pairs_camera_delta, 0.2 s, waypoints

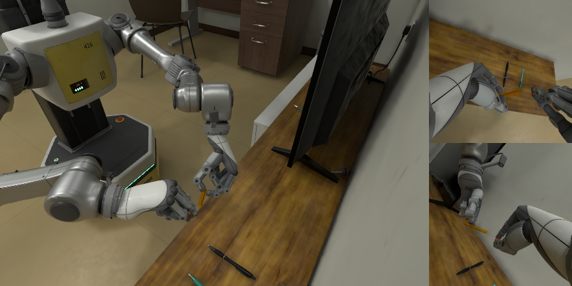R -55 155 554, 63 59 50, 77 -53 -35, 0, tips 17 40 134, 18 58 136, 7 48 67, -11 46 60. L -25 121 632, -58 81 1, -79 -57 -22, 0, tips 18 -41 123, 19 -63 124, 7 -49 68, -11 -47 61. Camera 674, 0 -74 -67

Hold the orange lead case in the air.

R: position x=+0 y=+30 z=+27 rotation rx=+7.6 ry=-8.6 rz=+12.0 thumb thumb_x=+1 thumb_y=+12 thumb_z=-4 index index_x=+2 index_y=-13 index_z=-5 middle middle_x=+0 middle_y=+0 middle_z=+1 ring ring_x=+0 ring_y=-1 ring_z=+1 | L: position x=+30 y=+30 z=+27 rotation rx=+0.6 ry=+8.7 rz=-11.6 grip=+1 thumb thumb_x=-2 thumb_y=-10 thumb_z=-5 index index_x=+2 index_y=+9 index_z=-5 middle middle_x=+0 middle_y=+1 middle_z=+0 ring ring_x=+0 ring_y=+1 ring_z=+0
